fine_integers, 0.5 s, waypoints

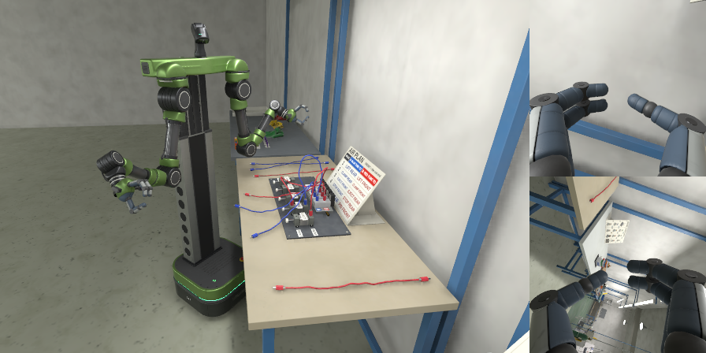R 401 -609 284, 97 18 -16, 8 42 91, 24, tips 0 -21 130, 12 20 130, -12 20 131. L 339 606 390, 90 39 16, 21 -7 -97, 24, tips 0 21 130, 12 -20 131, -12 -20 130. Base. Camera 1340 -1089 804, -58 71 -40, 78 63 0
40147,-60870,28369,8652,16231,9715,2393,0,-2118,12965,1151,1976,13047,-1151,1994,13073,33938,60561,39004,-13101,7206,-10777,2404,0,2125,12958,1152,-1997,13085,-1151,-1981,13049,0,0,0

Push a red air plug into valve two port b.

40133,-60897,28230,8678,16236,9742,2419,0,-2154,12907,1151,1987,13041,-1151,2028,13040,33935,60517,39071,-13095,7221,-10754,2407,0,2118,12964,1152,-2008,13077,-1152,-2019,13042,-1775,3207,-3
